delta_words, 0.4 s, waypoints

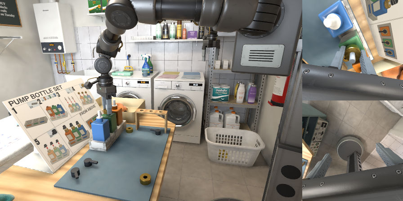R 393 122 1226, 1 100 0, 86 0 51, 110. L -207 304 776, -1 100 -2, -58 1 81, 36. Base. Camera 453, 0 32 95, 100 1 0

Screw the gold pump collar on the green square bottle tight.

R near 1 L near 1 cw 1 open 10 B500500500
